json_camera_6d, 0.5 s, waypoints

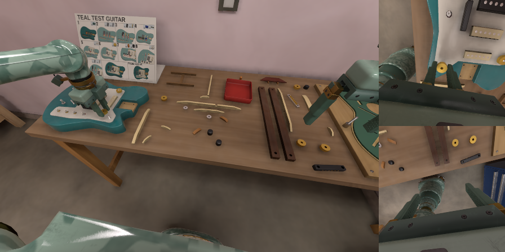R 317 -9 311, 0 62 79, 98 14 -11, 110. L -330 -59 567, 0 62 79, 27 -76 60, 24. Base. Head 10 52. Camera 1360, 0 -62 -79
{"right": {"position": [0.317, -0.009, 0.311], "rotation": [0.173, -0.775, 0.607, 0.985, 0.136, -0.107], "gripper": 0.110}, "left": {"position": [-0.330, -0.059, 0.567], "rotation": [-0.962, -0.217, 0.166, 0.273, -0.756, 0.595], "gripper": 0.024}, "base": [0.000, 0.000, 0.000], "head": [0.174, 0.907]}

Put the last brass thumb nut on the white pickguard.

{"right": {"position": [0.318, -0.009, 0.311], "rotation": [0.173, -0.776, 0.607, 0.985, 0.136, -0.107], "gripper": 0.110}, "left": {"position": [-0.321, -0.054, 0.569], "rotation": [-0.962, -0.212, 0.173, 0.274, -0.757, 0.593], "gripper": 0.000}, "base": [0.000, 0.000, 0.000], "head": [0.173, 0.908]}
